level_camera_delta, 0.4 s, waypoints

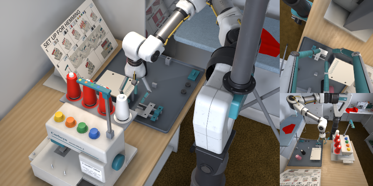R -22 1323 1233, 0 100 0, -85 0 53, 50, tips 0 -31 200, 27 16 199, -28 16 200. Base. Camera 2243, 0 72 69, 100 0 0

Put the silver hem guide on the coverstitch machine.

R535604532500499499501t500500500i500500500m501500500 B500500500
